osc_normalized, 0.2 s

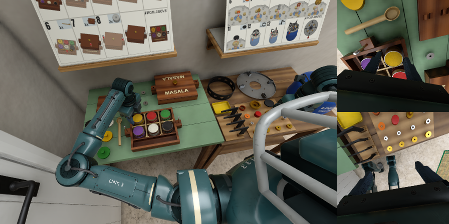R 320 -201 153, 0 0 -100, 0 -100 0, 110. L 421 421 68, 0 0 -100, 92 -40 0, 57. Base. Camera 33 263 686, 54 -1 -84, -6 -100 -3

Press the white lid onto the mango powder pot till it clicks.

[0.000, 0.000, 0.000, 0.000, 0.000, 0.000, -1.00, 0.018, 0.218, 0.031, -0.003, -0.013, -0.001, 0.38, 0.000, 0.000, 0.000]
